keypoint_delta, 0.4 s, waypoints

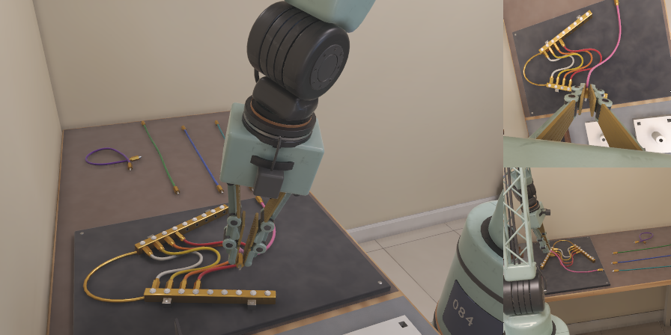R -7 435 516, -18 97 16, 98 18 2, 11. Base. Camera 547, 1 48 88, 100 -2 0

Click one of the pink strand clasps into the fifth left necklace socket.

R462549529503499501480496499 B500500500
